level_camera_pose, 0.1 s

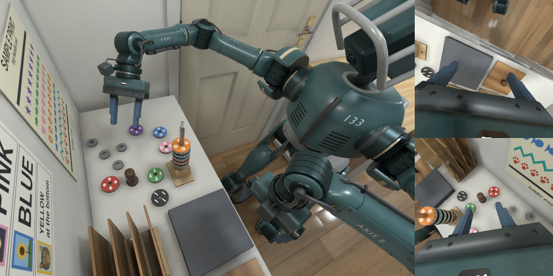R -181 444 393, -6 78 -63, -99 2 11, 52. L 192 470 152, 0 100 0, 61 0 -79, 110. Base. Camera 637, 10 77 62, 99 -13 0
R455611348494578437401502511052 L548617288500600500561500421110 B500500500

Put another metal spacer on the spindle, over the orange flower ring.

R448625348502574433400501499052
